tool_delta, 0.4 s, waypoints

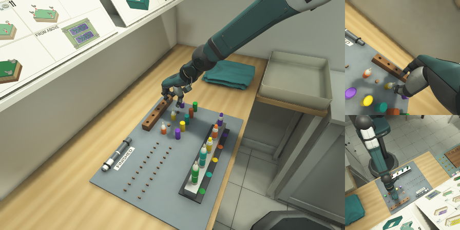R -17 484 589, 0 100 0, -82 0 57, 16, tips 15 25 124, 15 69 125, 6 43 74. Camera 1383, -3 68 73, 100 4 0

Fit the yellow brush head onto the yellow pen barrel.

R500499550500500500499t500500500i500500500m500500501
